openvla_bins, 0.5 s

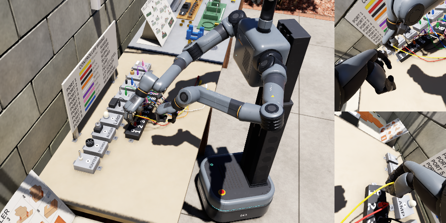R -174 44 1822, -11 76 64, -70 39 -59, 2, tips 17 36 123, 24 53 124, 6 55 124, -14 42 57. L -9 47 1704, -2 75 67, 97 18 -17, 10, tips 17 -28 108, 26 -64 109, 6 -44 75, -13 -40 66. Base. Camera 1361, 3 -75 -66

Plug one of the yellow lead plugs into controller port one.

127 143 141 128 128 128 0 128 128 128 128 128 128 128 128 128 128 128 128 128 128 128 128 128 128 27 128 128 128 128 128 128 128 128 128 128 128 128 128 128 128
